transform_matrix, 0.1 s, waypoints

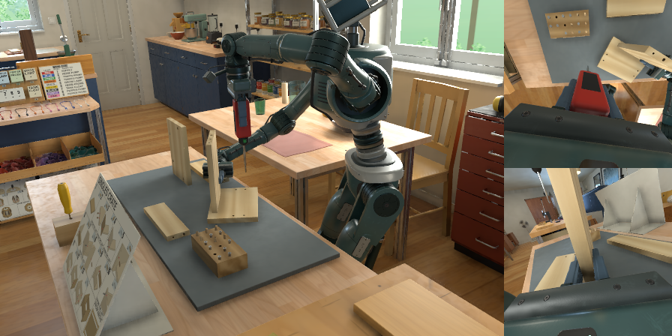R 502 25 99, 0 100 0, 100 0 0, 18. L 390 259 380, -1 1 -100, 22 -98 -1, 42. Base. Camera 333 1534 737, 3 -93 -37, -100 -1 -5
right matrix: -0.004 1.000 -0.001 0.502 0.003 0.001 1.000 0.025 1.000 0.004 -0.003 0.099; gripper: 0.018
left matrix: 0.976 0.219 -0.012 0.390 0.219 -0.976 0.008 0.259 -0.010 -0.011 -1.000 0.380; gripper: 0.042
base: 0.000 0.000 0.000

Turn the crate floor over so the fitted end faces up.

right matrix: 0.001 1.000 -0.003 0.502 0.003 0.003 1.000 0.024 1.000 -0.001 -0.003 0.099; gripper: 0.000
left matrix: 0.975 0.222 -0.009 0.390 0.222 -0.975 0.011 0.260 -0.007 -0.013 -1.000 0.381; gripper: 0.032
